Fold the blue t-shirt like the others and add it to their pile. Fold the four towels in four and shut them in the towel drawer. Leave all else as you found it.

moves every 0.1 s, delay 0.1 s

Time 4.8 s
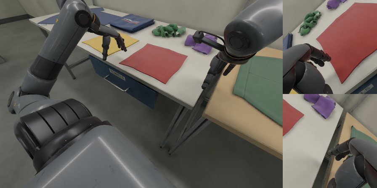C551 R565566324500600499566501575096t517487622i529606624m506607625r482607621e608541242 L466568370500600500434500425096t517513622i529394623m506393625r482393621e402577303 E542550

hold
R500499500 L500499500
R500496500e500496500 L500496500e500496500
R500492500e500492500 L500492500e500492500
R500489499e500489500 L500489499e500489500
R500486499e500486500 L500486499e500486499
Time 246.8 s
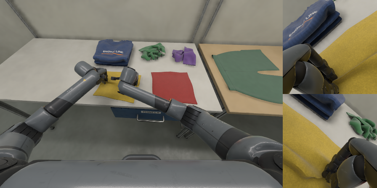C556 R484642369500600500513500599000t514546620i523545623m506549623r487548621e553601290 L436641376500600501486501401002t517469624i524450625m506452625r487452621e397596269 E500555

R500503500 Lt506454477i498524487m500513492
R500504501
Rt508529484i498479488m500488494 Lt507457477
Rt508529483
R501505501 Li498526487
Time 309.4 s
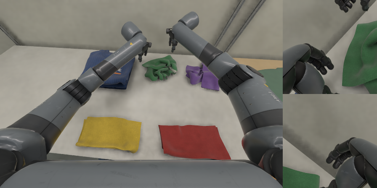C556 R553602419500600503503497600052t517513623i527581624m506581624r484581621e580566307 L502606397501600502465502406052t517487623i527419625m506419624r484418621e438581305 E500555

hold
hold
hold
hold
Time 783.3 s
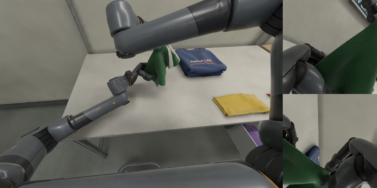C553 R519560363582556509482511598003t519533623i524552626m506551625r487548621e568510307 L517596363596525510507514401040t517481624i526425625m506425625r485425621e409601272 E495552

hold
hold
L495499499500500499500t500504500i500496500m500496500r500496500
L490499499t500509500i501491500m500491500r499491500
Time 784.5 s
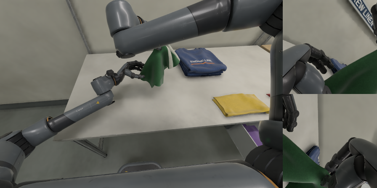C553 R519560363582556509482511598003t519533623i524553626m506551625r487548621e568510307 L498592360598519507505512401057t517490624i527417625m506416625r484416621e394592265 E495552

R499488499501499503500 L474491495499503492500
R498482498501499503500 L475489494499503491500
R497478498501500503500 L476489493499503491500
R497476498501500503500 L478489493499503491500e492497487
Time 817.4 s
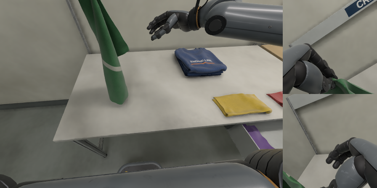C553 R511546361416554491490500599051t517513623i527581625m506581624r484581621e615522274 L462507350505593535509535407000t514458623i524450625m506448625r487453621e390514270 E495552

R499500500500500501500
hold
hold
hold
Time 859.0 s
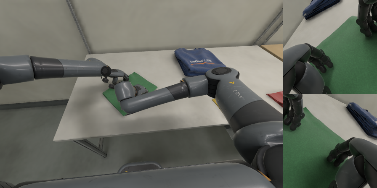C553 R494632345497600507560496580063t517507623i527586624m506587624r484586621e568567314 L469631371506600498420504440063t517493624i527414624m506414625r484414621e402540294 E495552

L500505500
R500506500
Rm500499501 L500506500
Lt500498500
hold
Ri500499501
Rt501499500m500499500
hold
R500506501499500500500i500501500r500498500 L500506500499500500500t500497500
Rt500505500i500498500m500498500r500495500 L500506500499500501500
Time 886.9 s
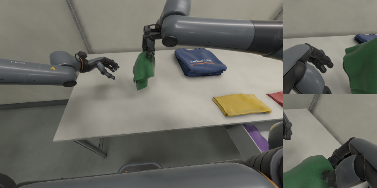C553 R509572363496600498456500590001t522543621i525562626m506560626r487551621e601530297 L465592358571570493492498400063t517493624i527414625m506414624r484414621e390513269 E495552

R500498501500489501500 L498495502
R500499502500490500500 L499496502499502499500
R500499502500490500500 L500496502499503499500e507494504
R500499502500489500500 L500496502498502500500e502500502
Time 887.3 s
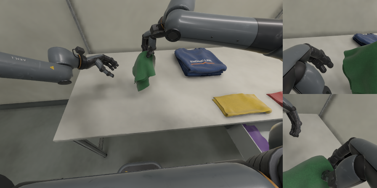C553 R509572364496600497443500582001t523543621i525562626m506559626r487551621e602530297 L465590359572569489489496401063t517493624i527414625m506414624r484414621e395508272 E495552

R500499502501489500500e500498500 L500495502498502500500e500502501
R500499501500489500500 L500495502499502499500e500501502
R501498501500489500500i498471487 L499496502499502499500e500501502
R500499502500489500500 L500496501499502499500e501501502
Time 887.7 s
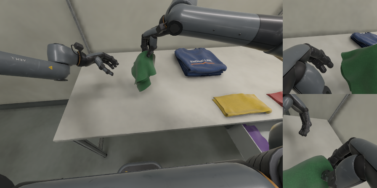C553 R509571365496600496430500571001t523543621i525562626m506559626r487551621e602530297 L464589360572568486486494401063t517493624i527414625m506414624r484414621e395508272 E495552

R501499502500489500500 L500496502499502499500e501501502
R501499502500489500500 L500496502498502499500e501500502
R501499502500489500500 L499496501498502500500e502500502
R500499501500489500500 L500496501499502500500e502500502
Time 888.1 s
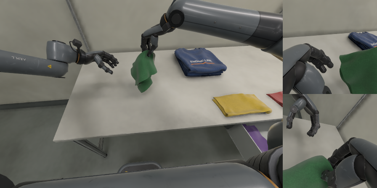C553 R510571366497600496419500558000t524543621i525562626m506558626r487551621e600531298 L464587360572567482483491402063t517493624i527414625m506414624r484414621e396508273 E495552

R500499501500489500500 L500495502499502499500e503499503
R500499502500489500500 L501496502499502499500e503499503
R501500502500489500500 L501496502499502500500e503499503
R501499502500489500500 L502496501498503500500e503500504
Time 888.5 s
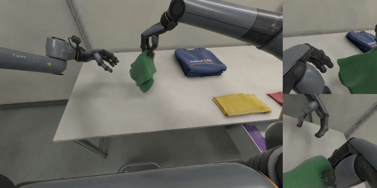C553 R510571367498600496410500544000t524543621i525562626m506558626r487551621e599532300 L465585361572566479480490402063t517493624i527414625m506414624r484414621e397508274 E495552

R500499501500489500500 L503495501
R500499501499490500500 L503496502499502499500
R501499502499490500500 L504496502499502499500e502502504
R501499502500489500500r500499500 L504496502499502500500e501503503
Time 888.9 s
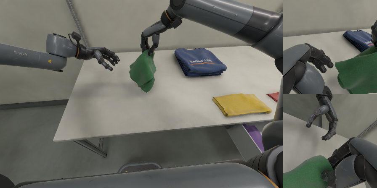C553 R510571367498600495404500529000t524543621i525562626m506558626r487551621e596534303 L466583362572565475477488403063t517493624i527414625m506414624r484414621e398508276 E495552

R500500502500489500500 L504496501499502500500e501502503
R500499501500489500500 L505496501498502500500e502501504
R500499501500489500500 L505496501498502499500e503502505
R500499501500489499500 L506496502499502499500e503502504
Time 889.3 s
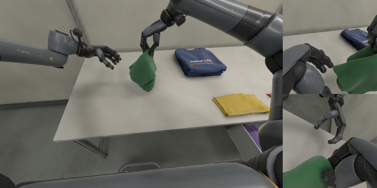C553 R510570368499600495401500513000t525544621i525562626m506557626r487550621e593536305 L468582362571564471474486405063t517493624i527414625m506414624r484414621e399509277 E495552

R501499502500489499500 L506497502499502500500e502502504
R500499502500489500500 L506497501499502500500e502502504
R500500502500489500500 L506496502499502499500e502503504
R501499501500489500500 L506496501499502499500e502503505
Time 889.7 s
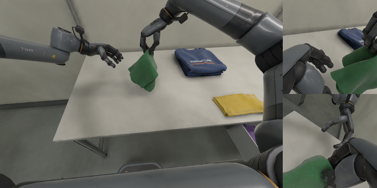C553 R510570369500600495400500496000t525544621i525562626m506557626r487550621e589537308 L471580363571563468471485406063t517493624i527414625m506414624r484414621e400510279 E495552

R501499501500490500500 L506497501498502500500e502502504
R500499501500492500500 L505497501499502500500e501503504
R499499501499493500500 L504498501e500504503
R500499501500495500500 L503498500499501500500e500503502
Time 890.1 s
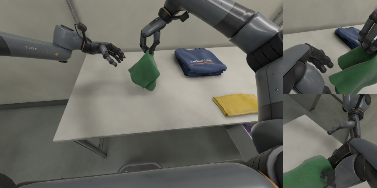C553 R510570370501600495401500483000t525544621i525562626m506557626r487550621e585537310 L473579363570562465468483407063t517493624i527414625m506414624r484414621e401511281 E495552

L501499500
R501500500500499499500 L501499500500500500500
hold
hold
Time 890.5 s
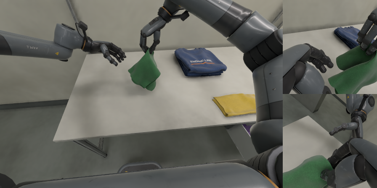C553 R510570370501600495402500481000t525544621i525562626m506557626r487550621e584537311 L474579363570562464468482407063t517493624i527414625m506414624r484414621e401512281 E495552

hold
hold
hold
hold
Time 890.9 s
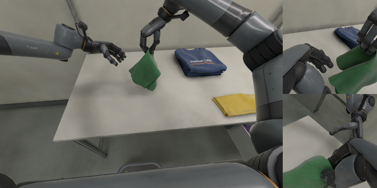C553 R510570370502600495402501481000t525544621i525562626m506557626r487550621e584537310 L474579363570562464468483407063t517493624i527414625m506414624r484414621e401512281 E495552

hold
hold
hold
hold
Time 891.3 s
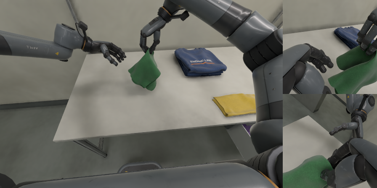C553 R511570370502600495402501481000t525544621i525562626m506557626r487550621e584537310 L474579363570562464468483407063t517493624i527414625m506414624r484414621e401511281 E495552

hold
hold
hold
hold
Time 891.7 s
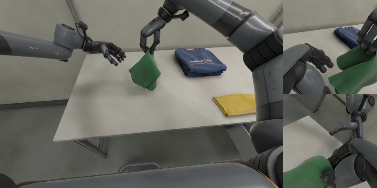C553 R511570370502600495402501481000t525544621i525562626m506557626r487550621e584537310 L474579363570562464468483407063t517493624i527414625m506414624r484414621e401511281 E495552

hold
hold
hold
hold
hold
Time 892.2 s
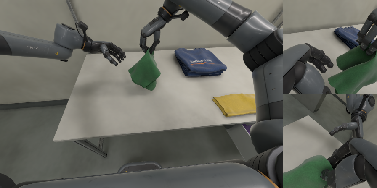C553 R511570370502600495402501481000t525544621i525562626m506557626r487550621e584537310 L474579363570562464468483407063t517493624i527414625m506414624r484414621e401511281 E495552

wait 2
L501500503500502500500t500499500i500501500m500501500r500501500
L504501507500504500500
L507502510500505501500
L508502512499507501500e513510517
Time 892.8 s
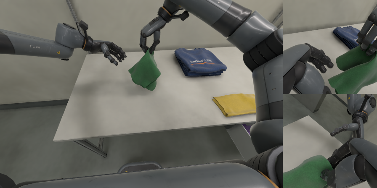C553 R511570370502600495402501481000t525544621i525562626m506557626r487550621e584537311 L475579365568562461464483408061t517492624i527415625m506415624r484415621e404513285 E495552

L509503513499508501500e514515519
L509504512499509501500e516516520
L510505510500510501500e519514519
L511505509500510501500e521513518
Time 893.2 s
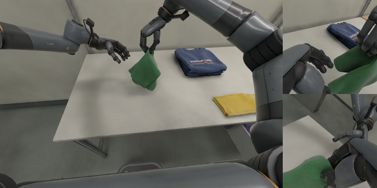C553 R511570370502600495402501481000t525544621i525562626m506557626r487550621e584537310 L478580370562562452453481414061t517492624i527415625m506415624r484415621e411519293 E495552

L510505507499509501500e517517516
L510505505499509501500e514520514
L509507503499509501500
L509507503499509501500
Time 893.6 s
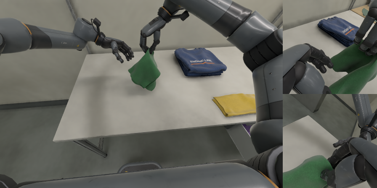C553 R510570370502600495402501481000t525544621i525562626m506557626r487550621e584537310 L483583373553563443441479422061t517492624i527415625m506415624r484415621e418527300 E495552

L509506501500507501500
L509507498
L508508494500501500500
L507509491
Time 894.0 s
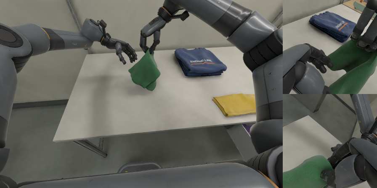C553 R510570370502600495402501481000t525544621i525562626m506557626r487550621e584537310 L486586372547563438435478427061t517492624i527415625m506415624r484415621e422530302 E495552

L506509490
L505508490
L504506492
L503505493
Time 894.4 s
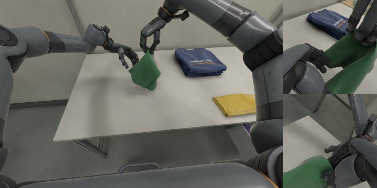C553 R511570370502600495402501481000t525544621i525562626m506557626r487550621e584537310 L489590368547563438435478428061t517492624i527415625m506415624r484415621e420529301 E495552

hold
hold
hold
L501500499
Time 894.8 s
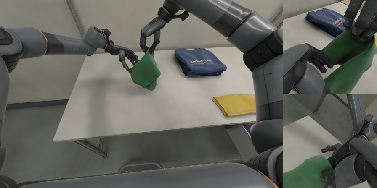C553 R511570370502600495402501481000t525544621i525562626m506557626r487550621e584537310 L489591367547563438435478428061t517492624i527415625m506415624r484415621e420529301 E495552

hold
hold
hold
hold
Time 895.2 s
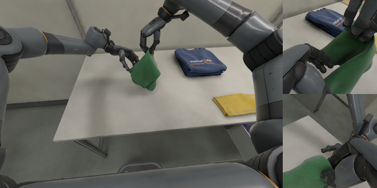C553 R510570370502600495402501481000t525544621i525562626m506557626r487550621e584537310 L490591367547563438435478428061t517492624i527415625m506415624r484415621e420529301 E495552

hold
L500500498t500502500i500498500m500498500r500497500
L501501496t500505500i500495500m500495500r500495500
L502502494
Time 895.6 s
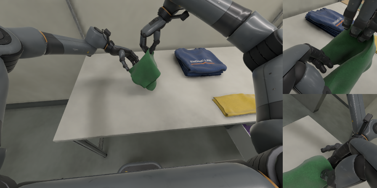C553 R511570370502600495402501481000t525544621i525562626m506557626r487550621e584537310 L490592366547563438435478428065t517494624i527413625m506413624r484412621e419528301 E495552

L503503493
L503504492
L504505492
L505506492
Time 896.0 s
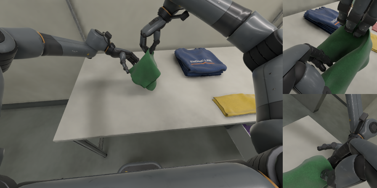C553 R511570370502600495402501481000t525544621i525562626m506557626r487550621e584537310 L491593363547563438435478427070t517497624i527410625m506410624r484410621e417527300 E495552

L505507492
L504507494
L504506495
L504505496
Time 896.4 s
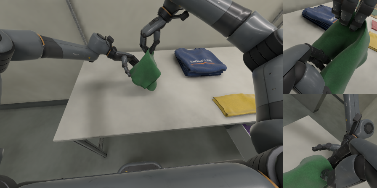C553 R511570370502600495402501481000t525544621i525562626m506557626r487550621e584537310 L493596360547563438435478428070t517497624i527410625m506410624r484410621e417528299 E495552

L503504497
L501502498
hold
hold
hold
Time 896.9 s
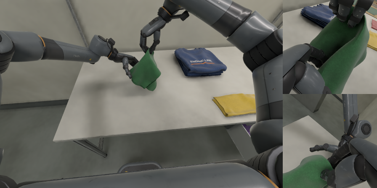C553 R511570370502600495402501481000t525544621i525562626m506557626r487550621e584537310 L494597359547563438435478428070t517497624i527410625m506410624r484410621e416528299 E495552

Lt500497500i500501500m500502500r500501500
Lt500494500i500504500m500505500r500504500
hold
Lt500495500i500504500m500505500r500504500
Lt500495500i500504500m500505500r500504500
Li500504500m500505500r500505500
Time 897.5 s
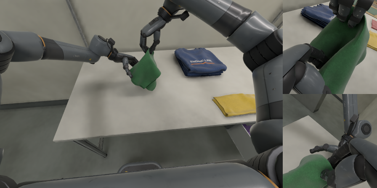C553 R511570370502600495402501481000t525544621i525562626m506557626r487550621e584537310 L494597359547563438435478428058t517490624i527415625m506417624r484415621e416528299 E495552

Lt500496500i500504500m500505500r500505500
Lt500496500i500505500m500505500r500505500
Lt500496500i500505500m500505500r500505500
Lt500496500i500505500m500505500r500505500
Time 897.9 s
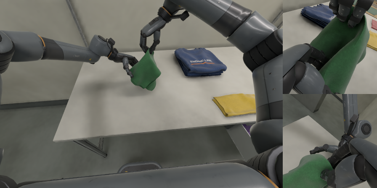C553 R511570370502600495402501481000t525544621i525562626m506557626r487550621e584537310 L494597359547563438435478428047t517485624i526421625m506423624r485421621e416528299 E495552

Lt500496500i500505500m500504500r500505500
Lt500496500i500505500m500504500r501506500
Lt500496500i499506500m500504500r501506500
Lt500496500i499506500m500504500r501506500
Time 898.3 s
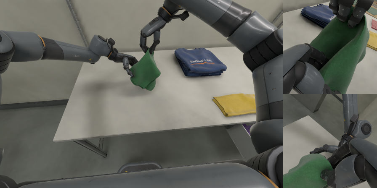C553 R511570370502600495402501481000t525544621i525562626m506557626r487550621e584537310 L494597359547563438435478428037t517481624i526427625m506428624r485428621e416528299 E495552

Lt500496500i499506500m500504500r501506500
Lt500496500i499506500m500504500r501506500
Lt500496500i499506500m500504500r501506500
Lt500496500i499506500m500504501r501506499
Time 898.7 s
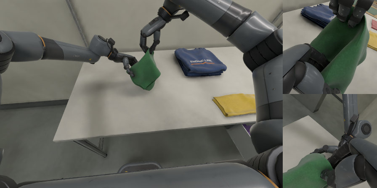C553 R510570370502600495402501481000t525544621i525562626m506557626r487550621e584537310 L494597359547563438435478428026t517476624i525434625m506433624r486436621e416528299 E495552

Lt500495500i499507500m500504501r501506499
Lt500495500i499507500m500505500r501506500
Lt500495500i499507500m500506500
Lt500495500i499508500m500506500r500505500
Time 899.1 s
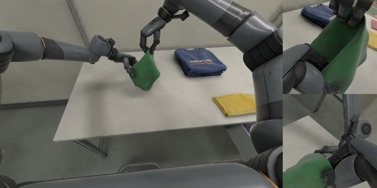C553 R510570370502600495402501481000t525544621i525562626m506557626r487550621e584537310 L494597359547563438435478428015t517472624i525441626m506439625r487443621e416528299 E495552

Lt500494500i499508499m500506500r501506500
Lt500493500i499510498m500506500r501506500
Lt500497499i499507498m500507499r501506500
Lt500497499i500505499m500507499r500505499
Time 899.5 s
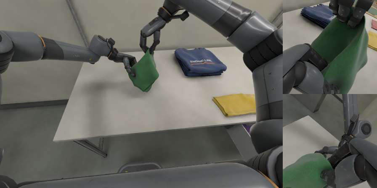C553 R510570370502600495402501481000t525544621i525562626m506557626r487550621e584537310 L494597359547563438435478428010t517471625i524445626m506444626r487449622e416528299 E495552

Lm500508499
Lt501489497i499508497m500503498
Lt502472491i499517493m500507495
Lt505458482i498524489m500511493
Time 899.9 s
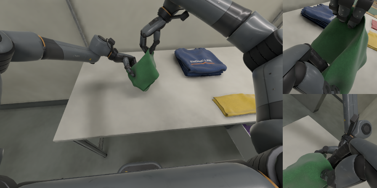C553 R510570370502600495402501481000t525544621i525562626m506557626r487550621e584537310 L494597359547563438435478428008t516472624i524449625m506447625r487452621e416528299 E495552

Lt507453477i498526486m500514492
hold
hold
hold
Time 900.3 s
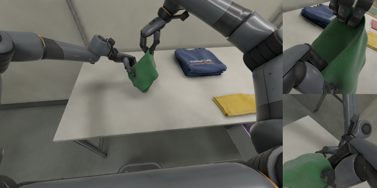C553 R510570370502600495402501481000t525544621i525562626m506557626r487550621e584537310 L494597359547563438435478428005t516469624i524448625m506447625r487450621e417528299 E495552

hold
Lm500515492
hold
hold
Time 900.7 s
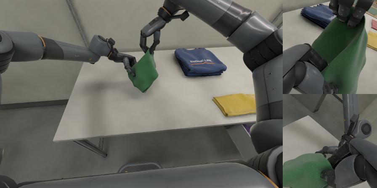C553 R510570370502600495402501481000t525544621i525562626m506557626r487550621e584537310 L494597359547563438435478428005t516469624i524448625m506447625r487450622e416528299 E495552

Lt506456478
hold
Li498528485
hold
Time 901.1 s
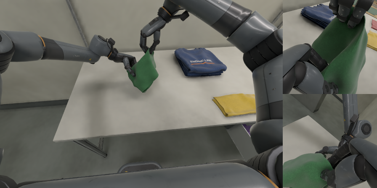C553 R510570370502600495402501481000t525544621i525562626m506557626r487550621e584537310 L494597359547563438435478428005t516469624i524448626m506447626r487450622e416528299 E495552

hold
hold
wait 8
R500499499500502501500 L499500499500499500500
R499500499500504501500 L497499498501498500500
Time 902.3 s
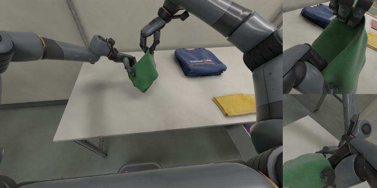C553 R510570370501600495402500481000t525544621i525562626m506557626r487550621e584537310 L494597359548563438435478427005t516469624i524448625m506447626r487450622e416528299 E495552

R499501498500506500500 L496498497502496500500
R498501497499508500500 L495498496502494500500
R498501497499509500500 L493499496502493499500
R498502498500510501500 L492498496503493499500
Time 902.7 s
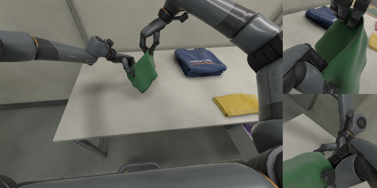C553 R510571369500600494400500492000t525544621i525562626m506557626r487550621e588537309 L492597358552564443440480422005t516469624i524448626m506446626r487450622e411525296 E495552

R498502498500511501500 L493498496503492499500
R499502497500511500500 L493498496503492500500
R499502496500511500500 L493498495503492500500
R498502496500511501500 L493497495503492500500
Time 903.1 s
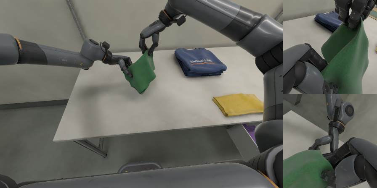C553 R509572368499600494400500509000t524544621i525562626m506557626r487550621e592537306 L489596357558566453450484415005t516468624i524447626m506446626r487450622e404523290 E495552

R498502497500511501500 L493497496504493501500
R498502497499511500500 L493498496504493501500
R499502497499511500500e507494494 L493498496503492501500
R498502497500511500500 L493498496503492502500
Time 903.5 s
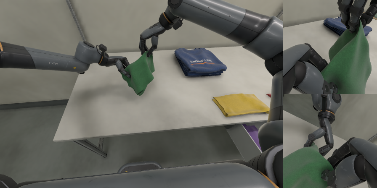C553 R508573367498600494403500525000t524544621i525562626m506558626r487550621e595536303 L486595356562569463460488409005t516468624i524447626m506445626r487449622e398521285 E495552

R498502497500511500500 L493498495504492502500m500517491
R498502496500511500500 L493497495504492502500t507457478
R499502496500511501500 L493497496503492502500
R498503496500510501500 L494498496503493503500r501508496
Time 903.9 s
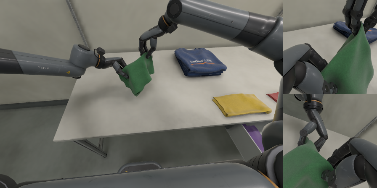C553 R507574365497600494409500542000t523544621i525562626m506559626r487550621e598534301 L483594354564573475472492404005t515467623i524447626m506445627r487449622e394519279 E495552

R498503497500511500500 L494497496504493503500
R498502497500511500500 L494497497504492503500
R498502496500511500500 L494497497503492504500
R498502496500511500500 L494497496503492504500
